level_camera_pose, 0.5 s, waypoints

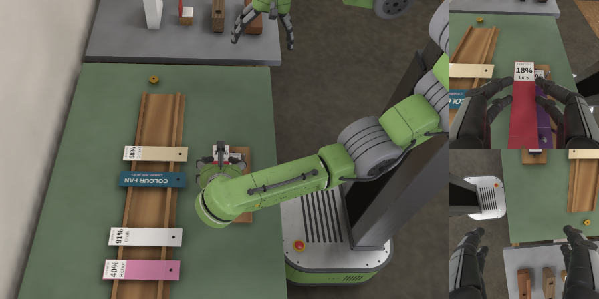R 119 719 821, -9 99 -9, -100 -9 4, 126, tips 18 -74 147, 18 74 147, -18 74 147, -18 -74 147. L 13 849 502, 1 70 71, 100 0 -1, 34, tips 18 25 146, 18 -25 146, -18 -27 147, -18 27 147. Base. Camera 931, 2 84 55, 100 -3 0
R530680455491599491400491504126t500500500i500500500m500500500r500500500 L503712375501570571600500499034t500500500i500500500m500500500r500500500 B500500500

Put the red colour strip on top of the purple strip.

R530680455490599491401491504126 L511713377500570571600500500034m500520494r500478494
